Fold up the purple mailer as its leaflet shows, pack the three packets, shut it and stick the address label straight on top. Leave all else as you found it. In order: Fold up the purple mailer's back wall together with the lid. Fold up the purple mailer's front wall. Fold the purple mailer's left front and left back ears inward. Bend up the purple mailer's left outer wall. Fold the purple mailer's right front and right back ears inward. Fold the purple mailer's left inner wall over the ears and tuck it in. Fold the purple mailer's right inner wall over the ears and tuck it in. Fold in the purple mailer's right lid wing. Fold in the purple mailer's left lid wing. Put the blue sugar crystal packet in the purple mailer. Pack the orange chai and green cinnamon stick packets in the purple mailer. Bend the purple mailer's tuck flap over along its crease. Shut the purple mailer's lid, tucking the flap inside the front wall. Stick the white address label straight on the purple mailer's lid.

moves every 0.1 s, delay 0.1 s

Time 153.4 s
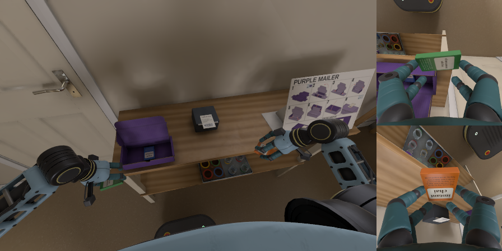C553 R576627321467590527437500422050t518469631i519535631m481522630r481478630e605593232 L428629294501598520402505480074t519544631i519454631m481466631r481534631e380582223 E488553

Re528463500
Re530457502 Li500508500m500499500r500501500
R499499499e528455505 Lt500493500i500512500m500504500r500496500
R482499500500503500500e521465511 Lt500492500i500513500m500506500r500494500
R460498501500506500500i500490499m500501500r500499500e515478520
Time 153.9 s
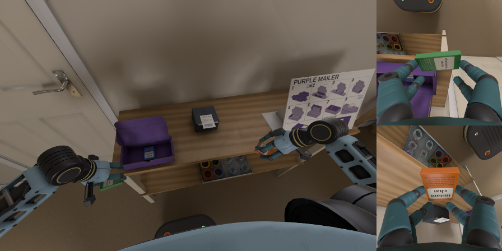C553 R576627321467591527437500422050t518469631i519535631m481521630r481479630e614580233 L428629294501598520402505480074t519544631i519454631m481462631r481537631e380582223 E488553

R441497501500509500500e511488531 Lt500493500i500511500m500501500r500499500
R433496501500510501500e509489544 Lt500495500i500509500m500498500r500502500
R435496501501510501500e508486552 Lt500496500i500507501m500496500r500504500
R441497501501509501500e505482558 Li500506501m500495500r500505500
R447497500500509501500e498491556 Lt500497500
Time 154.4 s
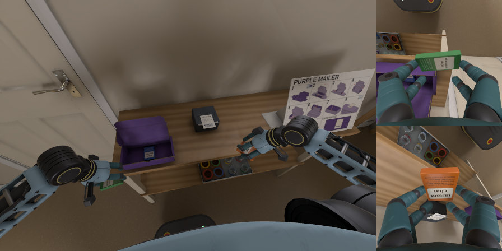C553 R555627322471591530429500430050t518469631i519535631m481522630r481478630e620572246 L428629294501598520402505480074t519544631i519454631m481465631r481535631e380582223 E488553

R449497501500510500500i500489499m500499500r500501500e483523546
R445497501500510500500e465556536 Lt500494500i500511500m500503500r500497500
R437496502500510501500 Lt500492500i500513500m500506500r500494500
R431496502501510501500i500489498 Li500513500
R428495502501510501500 Li500512500m500503500r500497500
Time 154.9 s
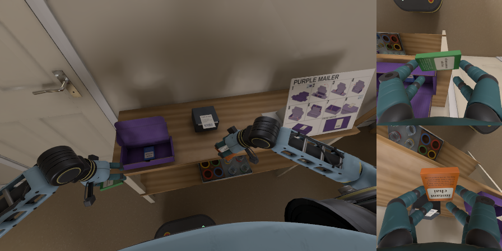C553 R533626323475591534420500441050t518469631i519535631m481521630r481479630e612584265 L428629293501598520402505480074t519544631i519454631m481464631r481536631e380582222 E488553

R428495501501510500500 Lt500494500i500509500m500499500r500501500
R429495500500511500500 Lt500495500i500508500m500496500r500504500
R430495499500511500500i500490499m500501500r500499500 Lt500496500i500507500m500495500r500505500
R430497497500511501500 Lt500497500i500506500
R431499494501511501500 Lm500497500r500503500
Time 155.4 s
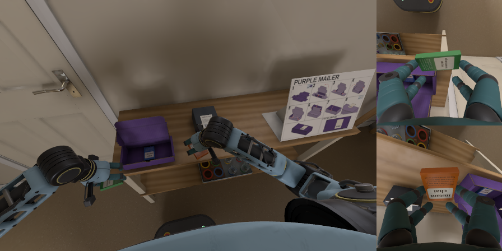C553 R505625324481591537411500454050t518469631i519535631m481521630r481479630e582603279 L428629293501598520402505480074t519544631i519454631m481464631r481536631e380582222 E488553

R432501490501511501500 Lt500495500i500509500m500501500r500499500
R433503488500511501500 Lt500492500i500512500m500505500r500495500
R433505489500511501500i500489499m500499500r500501500 Li500513500
R434506494500511501500 Li500512500
R435509503500511501500 Lt500494500i500510500m500500499r500501500
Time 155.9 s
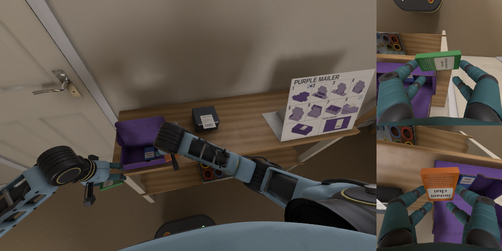C553 R477626322487591540405501469050t518469631i519535631m481522630r481478630e552606284 L428629293501598520402505480074t519544631i519454631m481465631r481534631e380582222 E488553

R438512511500510501500 Lt500495500i500508500m500497500r500503500
R455510511500507501500 Lt500496500i500507500m500496500r500504500
R475506507500504501500 Li500506500m500496500r500504500
Lt500497500i500505500m500496500r500504500
Ri500490499m500501500r500499500 Li500507500m500498500r500502500
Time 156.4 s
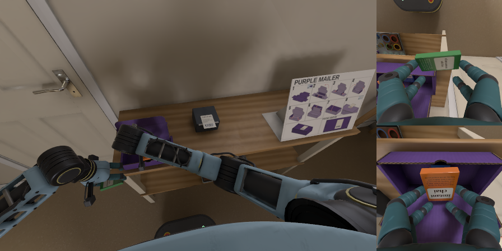C553 R455629325493591542402501481050t518469631i519535631m481521630r481479630e531600284 L428630293501598520402506480074t519544631i519454631m481463631r481537631e381582222 E488553

R502501500 Lt500495500i500510500m500502500r500498500
Lt500493500i500513500m500505500r500494500
R501505502 Lt500492500i500513500m500506500
R500514506 Li500511500m500503500
R499523510 Lt500494500i500509500m500499500r500501500
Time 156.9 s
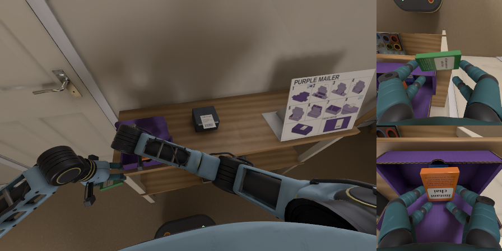C553 R454630325493591542402500482050t518469631i519535631m481522630r481478630e530600284 L428629293501598520402506480074t519544631i519454631m481465631r481534631e380582222 E488553

R499527511i500489498m500499500r500501500 Lt500495500i500507500m500497500r500503500
R499527510 Lt500496500i500506500m500496500r500505500
R500523507 Lm500496500
R501518504 Lt500497500i500505500m500496500r500504500
R501510502 Li500506501m500498500r500502500
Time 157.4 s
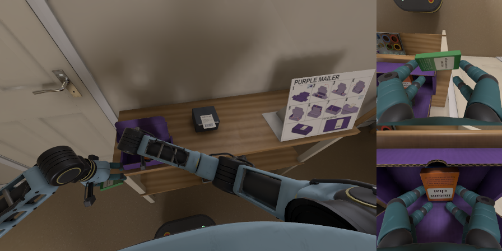C553 R453640329493591542402501482050t518469631i519535631m481521630r481479630e530600284 L428629293501598520402506480074t519544631i519453631m481463631r481537631e380582222 E488553

Lt500495501i500510501m500502500r500498500
Lt500493501i500513501m500506500r500494500
Ri500490499m500501500r500499500 Lt500492500i500513500
hold
hold
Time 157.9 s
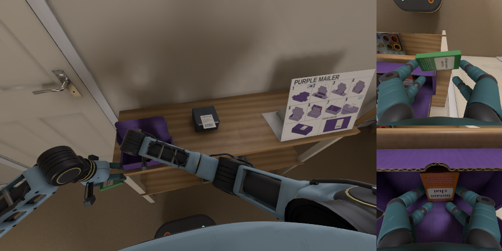C553 R453643330492591542402500481050t518469631i519535631m481521630r481479630e530601284 L428629293501598520402506480074t519544631i519454631m481465631r481534631e380582222 E488553

Lt500494500i500509500m500499500r500501500
Lt500495500i500508500m500497500r500503500
Lt500496500i500507500m500495500r500505500
Ri500489499m500499500r500501500 Lt500497500i500506500m500495500r500505500
hold
Lt500495500i500509500m500501500r500499500
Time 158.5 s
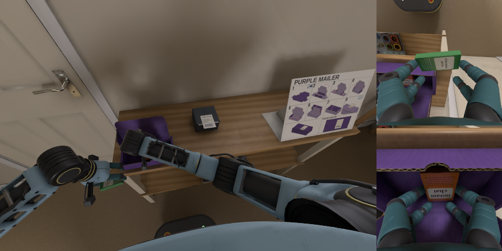C553 R453643330492591542402500481050t518469631i519535631m481521630r481479630e530601284 L428629293501598520402506480074t519544631i519454631m481462631r481538631e380582222 E488553

Lt500492500i500512500m500505500r500495500
Li500513500m500506500
Rt500505499i500491499m500501500r500499500 Li500512500
Rt500502500i500496500 Lt500494500i500510500m500500499r500500499
Rt500499500i500501500 Lt500495500i500508500m500497500r500503500
Rt500497500i500503500m500503500r500497500 Lt500496500i500507500m500495500r500504500
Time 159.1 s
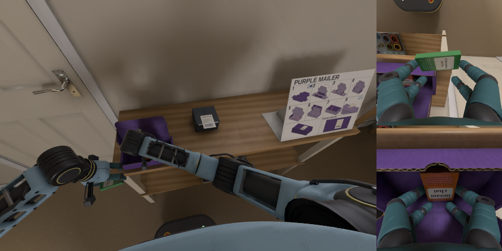C553 R453643330492591542402500481051t518469631i519535631m481521630r481479630e530601284 L428629293501598520402506480074t519544631i519454631m481467631r481533631e380582222 E488553

Rt500495500i500505500m500505500r500495500 Lt500497500i500506500m500495500r500504500
Rt500486500i500514500m500519501r500481501 Li500506500r500503500
Rt500490500i500510500m500519501r500481501 Lt500496500i500508500m500499500r500501500
Ri500504500 Lt500493500i500512500m500504500r500496500
Ri500497499m500508500r500492500 Lt500492500i500513500m500506500r500495500
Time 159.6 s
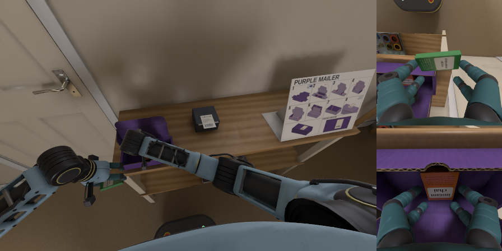C553 R453643330492591542402500481073t518457631i519546632m481535631r481465631e530601284 L428629293501598520402506480074t519544631i519454631m481462631r481538631e380582222 E488553

Rt501500500m500504500r500496500 Lr500495500
Lt500493500i500510500m500501500r500499500
Lt500495500i500508500m500498500r500502500
R502498499 Lt500496500i500507500m500496500r500504500
R503485495 Li500506500m500495500r500504500
R506469490500501500500 Lt500497500r500504500
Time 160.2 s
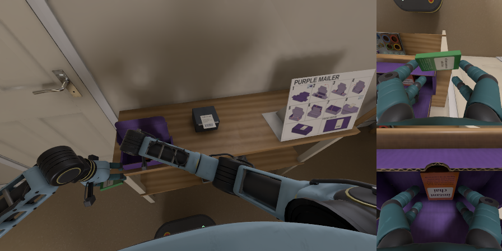C553 R453643330492591542402500481071t519456631i519543631m481543631r481457631e530601284 L428629293501598520402506480074t519544631i519454631m481465631r481535631e380582222 E488553

R514460482
R524462477500502500500 L502499500t500495500i500509500m500501500r500499500
R538472475500502500500 L511500511503500501500t500492500i500512500m500505500r500495500
R550482477500503500500 L524500526506500503500i500513500m500506500r500494500
R560489484 L534500539508501504500i500512500m500504500r500496500
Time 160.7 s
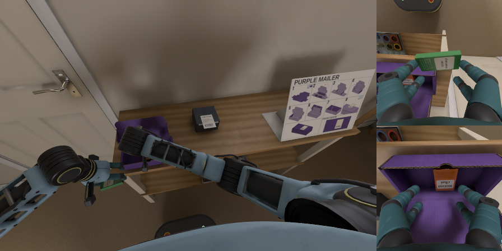C553 R460630323492590542402500483071t519456631i519543631m481543631r481457631e535603284 L429630294501598521402506480074t519544631i519454631m481463631r481537631e381583223 E488553

R565491493 L540500546509501505500t500494500i500510500m500500501r500501500
R567492502500499499500e554510494 L541500547510501505500t500495500i500508500m500497500r500503500
R567492508500498499500 L542500547511501505500t500496500i500507500m500496500r500504500
R567492512 L541499547511501504500i500506501m500496500r500504500
R566493513 L541499546511501504500t500497500i500505500m500496500r500504500
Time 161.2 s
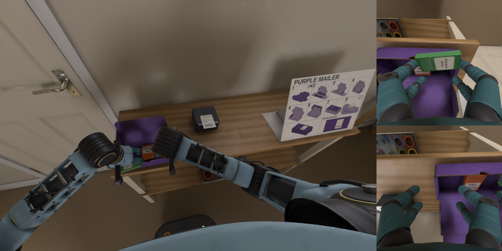C553 R484626320492590542401499483071t519456631i519543631m481543631r481457631e556608280 L443630312496595532402502482074t519544631i519454631m481464631r481535631e394597240 E488553

R551495511 L531499535508500503500i500506500m500498500r500502500
Lt500495500i500510500m500502500r500498500
R512498502 L507499507t500493500i500513500m500506499r500494499
Lt500492500i500513500
L500500499501501500500t500493500i500512500r500497500
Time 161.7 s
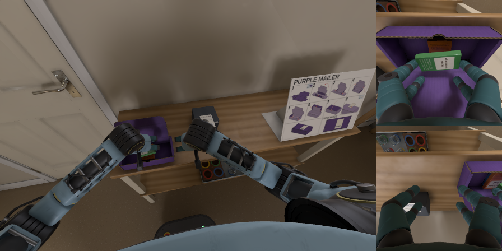C553 R502624324492591542402499482071t519456631i519543631m481543631r481457631e571607278 L453630325492591541402500482074t519544631i519454631m481463631r481536631e404601251 E488553

L500500499t500494500i500509500m500499500r500501500
Lt500495501i500507501m500496501r500503501
L500504501t500496501i500506501m500495501r500505501
L499515506t500497500i500505500m500495500
R500500499 L498524509t500496500i500508500m500498500r500502500
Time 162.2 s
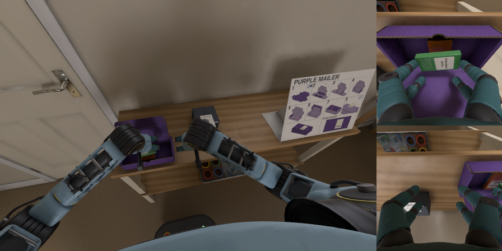C553 R502624324493591542402500483071t519456631i519543631m481543631r481457631e571607279 L454630325492591542401500483074t519544631i519453631m481464631r481536631e404601251 E488553

L498527509t500493500i500513500m500504500r500496500
L499522506t500492500m500506500r500494499
L500513503
L500506500r500498500
Lt500494500i500509500m500499500r500502500
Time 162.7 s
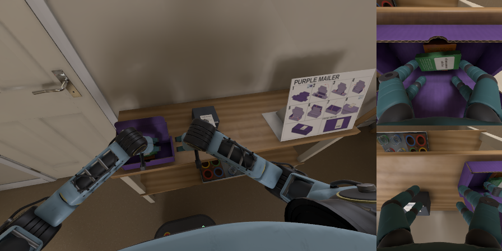C553 R502624324493591542402500483071t519456631i519543631m481543631r481457631e571607279 L453639328492591541402500483073t519544631i519454631m481466631r481533631e405602251 E488553

Lt500495500i500508500m500496500r500504500
Lt500496500i500507500m500495500r500505500
R500500499499500501500t500497500i500504500m500504500r500496500 Lt500497500i500505500r500503500
R501502501493506507500t500485500i500516500m500516500r500484500 Lt500499500i500502500m500501500r500499500
R503504503485513516500t500474497i500527497m500527497r500473497 Lt500501500i500499500
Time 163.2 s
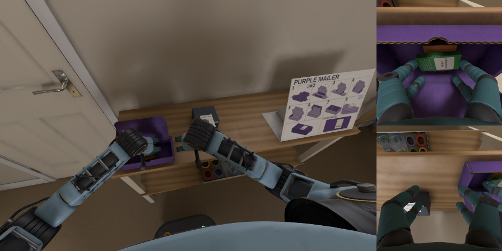C553 R502624324492591542402500483072t519456631i519543631m481543631r481457631e571607279 L453640328493591542401500483074t519544631i519454631m481463631r481537631e405602250 E488553

R504506505479519524500t500472494i500529494m500529494r500471494 Lt500503500i500498500m500501500r500501500
R504507506476522528500 L500498499t500505500i500496500m500497500r500504500
R505508506475524529500 L500485495t500513500i500487500m500482500r500519500
R505508505474524528500 L500468489499500500500t500509500i500490500m500482500
R505508505474524528500e489511474 L501451488497500499500t500504500i500496500
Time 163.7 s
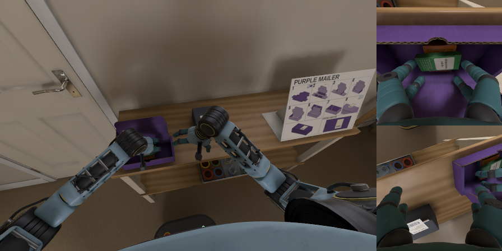C553 R503627326472594521406469511112t519425626i519574626m481574626r481426626e571611271 L453639328492591541402500483086t519550631i519448631m481460631r481541631e405602250 E488553

R505509505474523528500e486510474 L501441490493499498500i500502500
R505510505474523528500 L502435496490500498500
R504511505474523528500 L502432501488500498500e504472545
R500513505472522526500 L501433507488500498500e498458550
R495515505469520524500 L499436512488500498500e494447550
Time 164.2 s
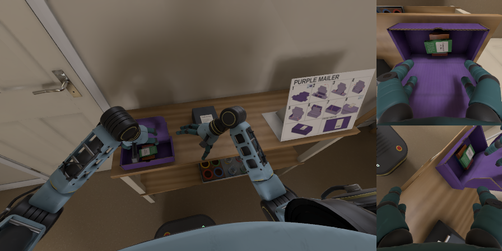C553 R504630328439579502434448555112t519424626i519576625m481576625r481424625e565615261 L453616325494594533402500482093t519554631i519445631m481446631r481554631e406597259 E488553

R489517505465517522500 L496446522490500498500e495445544
R485519505463515520500 L494459532491500498500e497447537
R482520505462513519500 L493478535493500499500e499456527
R481520505462513519500 L494496531495500499500e499468517
R480518503466512517500 L496514520e495480506
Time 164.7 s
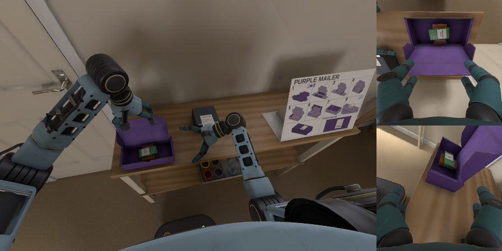C553 R499637330416553487467469589112t519424626i519576625m481576625r481424625e556615261 L452597334496598519402500482093t519554631i519445631m481446631r481554631e404576276 E488553

R478517501472510514500 L498528509e492492498
R474513498481507510500 L499537502e492503493
R469510496 L500540498
R467508494496502502500 L500531498
R466507493 L500518498
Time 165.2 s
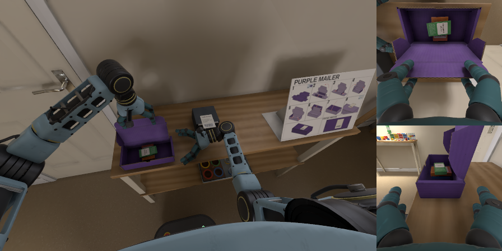C553 R489643331406530483482499598112t519424626i519576625m481576625r481424625e548614265 L451607339497599517402500482093t519554631i519445631m481446631r481554631e402573277 E488553

R475505494
R486502496
R495500498
hold
hold
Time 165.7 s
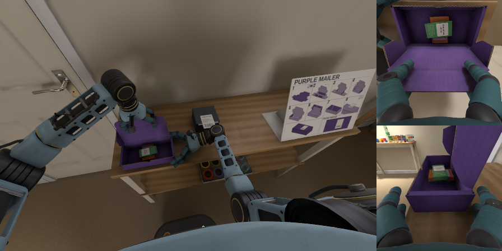C553 R480645329406529483483500598112t519424626i519576625m481576625r481424625e544614264 L451612339497598517402500482093t519554631i519445631m481446631r481554631e402574275 E488553

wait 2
Rt500512506i500491506m500490506r500510506
Rt500515506i500489506m500488506r500512506
Rt500514504i500488505m500488505r500513505
Rt500511501i500494502m500488502r500512502
Rt500500501i500501500m500486501r500513501
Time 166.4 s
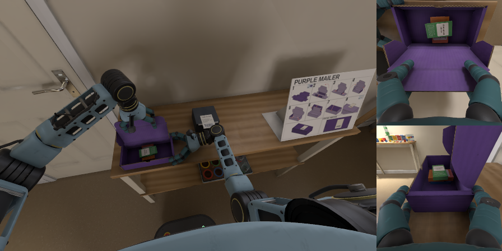C553 R480645329406529484483500599112t519437631i519568630m481565631r481436631e544614264 L451612339497598517402500482093t519554631i519445631m481446631r481554631e402574275 E488553

Rt500498501i500502499m500500501r500512500
Rt500506501i500490503m500496502r500502501
Rt500513502i500483505m500489504r500506503
Rt500516502i500476507m500479505r500512504
Ri500478506m500479504r500516503
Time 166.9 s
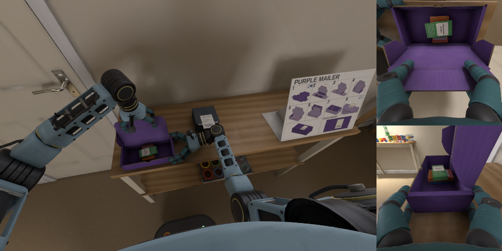C553 R480645329406529484483500599111t519440631i519567630m481563631r481440631e544614264 L451612339497598517402500482093t519554631i519445631m481446631r481554631e402574275 E488553

Rr500516503
Rm500482503
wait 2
L501500499503500500500
L501502500511500502500
L500504500518499503500
L500504499523499504500
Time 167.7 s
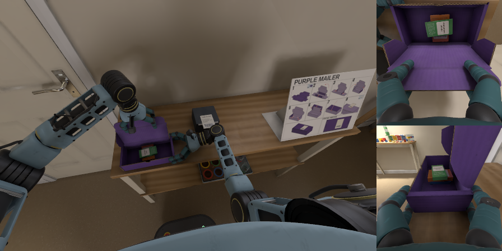C553 R480645329406529483483500598110t519440631i519566630m481562631r481441632e544614264 L451612339496598520402500482093t519554631i519445631m481446631r481554631e401575275 E488553

L501503498525500505500
L501502496525500505500
L501503496526501505500
L501503496526501505500
L501504497526500505500
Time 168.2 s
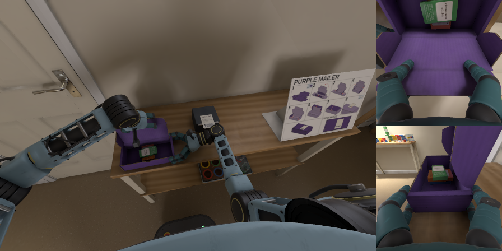C553 R480645329406529484483500599110t519440631i519566630m481562631r481441632e544614264 L451613340490585551402500481093t519555631i519445631m481446631r481554631e395578268 E488553

L501505498526500505500
L500506499526500505500
L501506499526500505500t499499500i500502501
L500507499527500505500
L501507499527500505500
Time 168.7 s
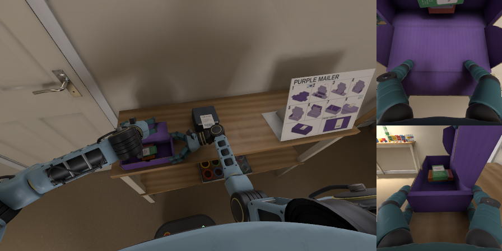C553 R480645330406529484483500599109t519441631i519566630m481562631r481441632e544614265 L451613339486561578402500482095t519555631i519444631m481446631r481554631e392582261 E488553

L500508500527500506500
L499509504526500506500i500503501r500501501
L498511509525500505500t500498501
L498513514521500504500i500504501m500499500e509510499
L497515517516500503500
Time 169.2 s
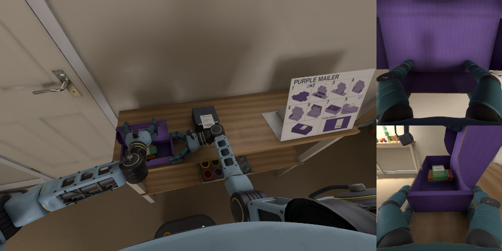C553 R480645330406529484483500599109t519441631i519566630m481562631r481441632e543614265 L451615340483529594402500482095t518555631i519444631m481446631r481555632e393588255 E488553

L496516519510500502500t501497501i500504501r500500499
L495517520504500501500i500504501
L496516519498500500500
L496511515493499499500t501497501
Rt499510502i501481505 L497503509487499498500
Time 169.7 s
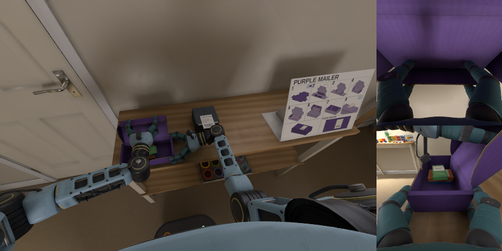C553 R480645330406529484484501599108t519442631i519566630m481562631r481441632e543614265 L450620348483516597402500482094t518555631i519445631m481445631r481554631e396591257 E488553

L499494503482499497500
L500488499478500496500i500504501
L501485496476500495500i500501500
L501484494475500495500t500501499i500498499
L501485492474500495500t500502499m500501500e495480514
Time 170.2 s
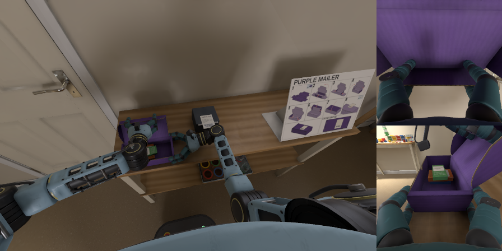C553 R480645330406529484483500599108t519442631i519566630m481562631r481441632e544614264 L449618349483540590402500482088t519552632i519448632m481445631r481555631e394587259 E488553

L502486491474500495500
L502487492477500495500
L503491494484500497500t500501500
L502495497
hold
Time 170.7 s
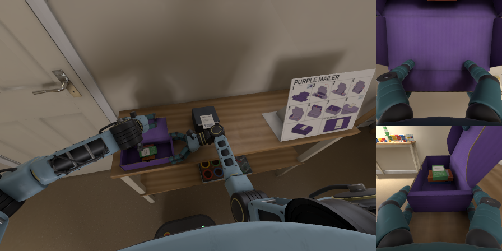C553 R480645329406529484483500599109t518441631i519566630m481562631r481441632e544614264 L450614345487568573402500481092t519554631i519446631m481446631r481555631e393580264 E488553

hold
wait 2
Lt500499500
L503494496498500499500t500490500i500510500m500509500r500490500
L509482488492500498500t500488500i500513500m500512500r500488500
L514470483485500497500t500488500i500513500m500512500r500488500
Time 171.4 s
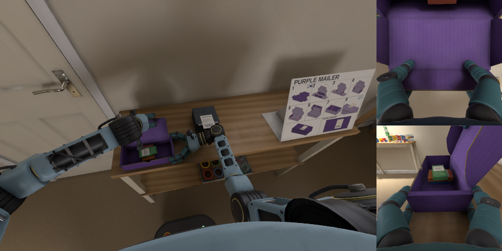C553 R480645329406529484483500599109t518441631i519566630m481562631r481441632e544614264 L450613345487570570402500481089t519553631i519447631m481447631r481553631e394579265 E488553

L517465485479500496500t500488500i500512500m500512500r500488500
L517466492476500496500t500488500i500512500m500512500r500488500
L513472503475500495500t500489500i500511500m500512500r500488500
L509479513475500495500t500495499i500508499m500508499
L503489521475500495500t500498500i500502500m500502500r500498500
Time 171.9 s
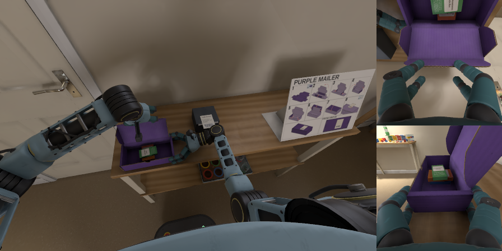C553 R480645329406529484483500599108t518441631i519565630m481562631r481441632e544614264 L456602341490586549402500481051t519533631i519466631m481465631r481535631e399574274 E488553

L500499524477500495500t500494499i500508499m500508499r500492499
L498509522480500495500t500487498i500518496m500519496r500481496
L498514515484500496500t500498500i500503500m500504500r500496500
L499515504487500497500t500504501i500495501m500496501r500504501
L501512493490500498500
